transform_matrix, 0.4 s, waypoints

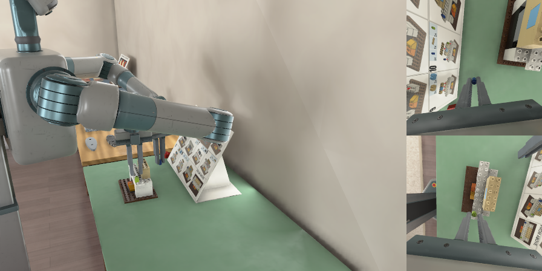R 350 10 115, 0 0 -100, 97 -26 0, 21. L 544 190 44, 0 0 -100, -100 0 0, 14. Base. Camera -115 -1091 675, 54 77 -34, 82 -58 0
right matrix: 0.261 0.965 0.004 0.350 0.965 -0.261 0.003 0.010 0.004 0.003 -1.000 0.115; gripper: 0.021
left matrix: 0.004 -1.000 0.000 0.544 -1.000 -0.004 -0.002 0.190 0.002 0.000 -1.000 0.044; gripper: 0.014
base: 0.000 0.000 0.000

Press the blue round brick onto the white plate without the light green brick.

right matrix: 0.250 0.968 -0.003 0.360 0.968 -0.250 0.000 -0.021 0.000 -0.003 -1.000 0.160
left matrix: -0.011 -1.000 -0.001 0.515 -1.000 0.011 -0.001 0.183 0.001 0.001 -1.000 0.129; gripper: 0.000
base: 0.000 -0.001 0.000
